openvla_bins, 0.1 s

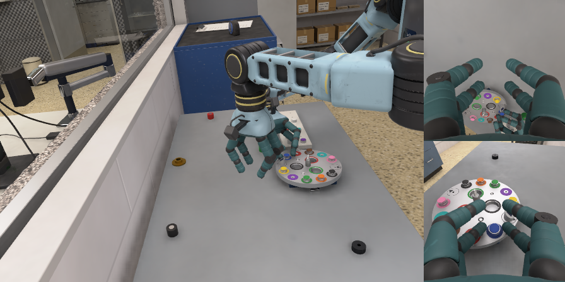R 208 23 938, 26 74 -62, -96 21 -16, 21, tips 19 -19 131, 19 18 131, -19 19 131, -19 -19 131. L 91 51 719, 11 89 45, -82 -17 54, 30, tips 18 23 131, 19 -23 131, -19 -22 131, -19 23 131. Base. Camera 531, -11 -88 -46

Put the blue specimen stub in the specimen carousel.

129 121 133 128 128 128 47 128 128 128 128 128 128 128 127 128 128 128 128 128 128 128 128 128 128 68 128 128 128 128 128 128 128 128 128 128 128 128 128 128 128
